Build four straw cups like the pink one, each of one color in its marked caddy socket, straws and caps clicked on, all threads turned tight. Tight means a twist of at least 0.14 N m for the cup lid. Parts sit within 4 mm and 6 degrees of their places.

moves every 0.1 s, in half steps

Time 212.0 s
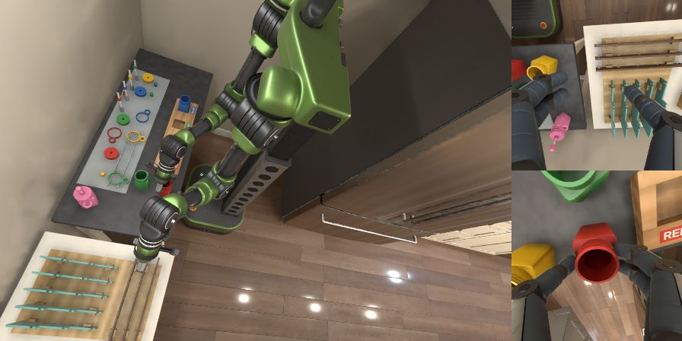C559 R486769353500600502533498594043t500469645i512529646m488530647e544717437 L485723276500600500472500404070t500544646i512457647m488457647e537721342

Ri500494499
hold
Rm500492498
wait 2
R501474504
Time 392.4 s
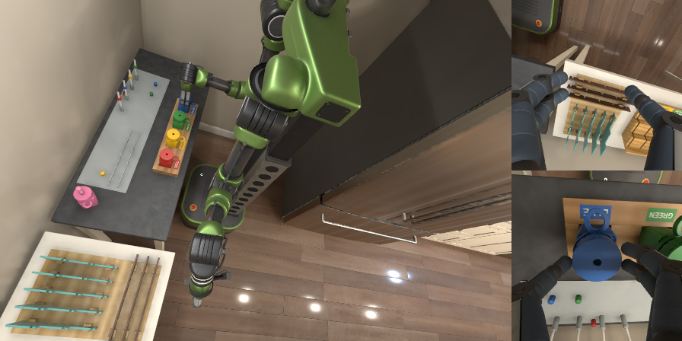C559 R495764472501600494510494401060t500461645i512538646m488538646e581713463 L522715253500600500507500400070t500544646i512457647m488457647e541713335

R502498499499368503500
R502498499499368503500i500501500
R501498502499368503500
R499498503501376504500
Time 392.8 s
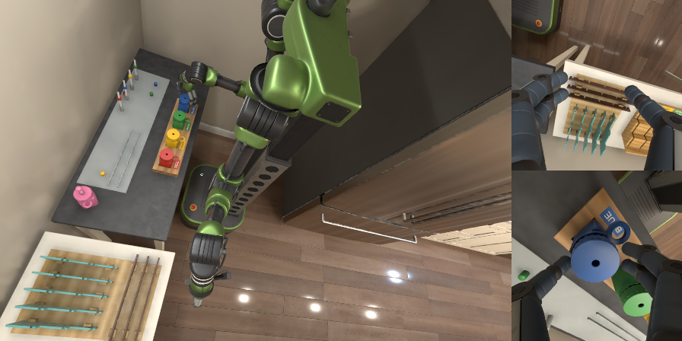C559 R495763472505600496579493439061t500461645i512538646m488538646e592710462 L523715253500600500507500400070t500544646i512457647m488457647e542713335

R499498503501412504500
R499498503
hold
hold
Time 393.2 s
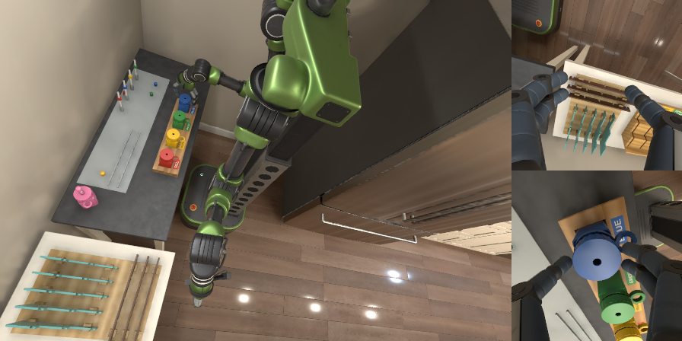C559 R495763472505600498593495464061t500461645i512538646m488538646e595709460 L523715253500600500507500400070t500544646i512457647m488457647e542713335

hold
Rt500503500i500497500m500497500
Rt500505500i500495500m500495500
hold
R503500501500502500500t500505500i500495500m500495500
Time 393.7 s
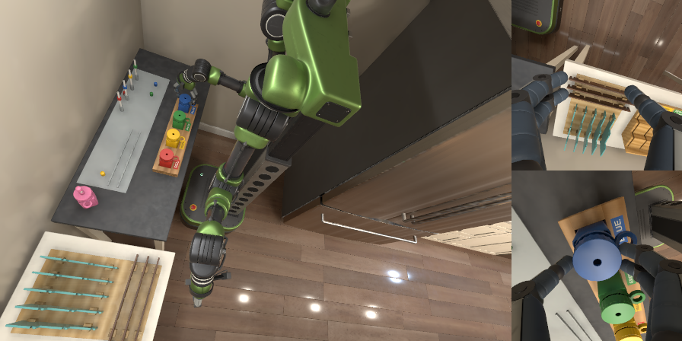C559 R495763472505600498593495464054t500464645i512535646m488535647e595709459 L523715253500600500507500400070t500544646i512457647m488457647e542713335

Rt500499500i500495500m500501500
R503500501500508500500t500501500i500499500m500499500
R503500501500532500500t500505499i500498499m500496499
R501502502500562500500t500510499i500496499m500493499
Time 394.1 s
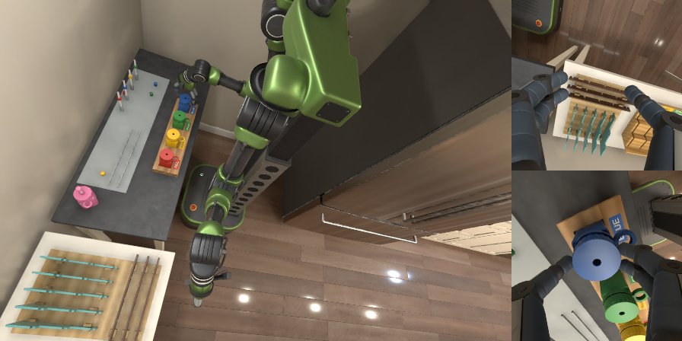C559 R495763472505600498590495457054t500463645i512534646m488535646e595709460 L523715253500600500507500400070t500544646i512457647m488457647e542713335

R501502502500586500500i500494499
R501502502500600500500t500510498m500493499
R501500502500606500500
R503502501500608500500i500494499
